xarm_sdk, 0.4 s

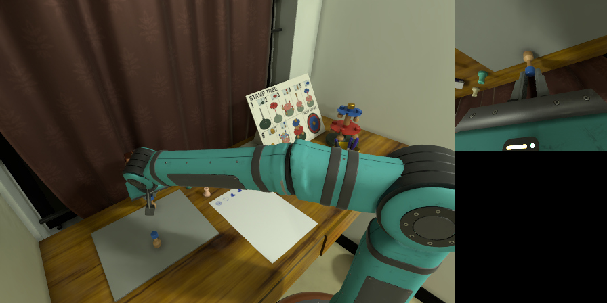R 689 76 66, 49 -21 -85, 39 92 0, 17. Camera 119 359 617, 52 -64 -56, -79 -61 -4
arm.set_servo_cartesian([689.2, 75.9, 66.5, -179.9, 31.9, 157.2])
arm.set_gripper_position(132)

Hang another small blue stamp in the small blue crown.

arm.set_servo_cartesian([664.7, 30.9, 102.2, -179.9, 31.8, 152.8])
arm.set_gripper_position(1)
